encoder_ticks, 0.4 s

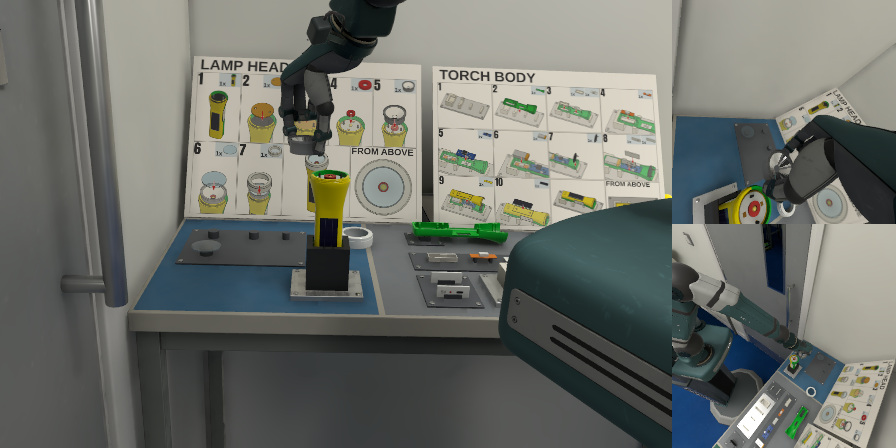R joints -12 20 119 4 0, 573 129 198, 0 0 -100, 98 21 0, 24, tips 15 19 125, 15 73 126, 6 43 69. Torso joints 707. Camera -135 470 372, 82 -45 -34, -47 -88 4
1907,2276,3396,2097,2050,24,15,19,125,15,73,126,6,43,69,707

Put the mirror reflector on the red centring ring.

1917,2220,3491,2064,2048,9,14,22,123,15,69,125,6,43,68,707
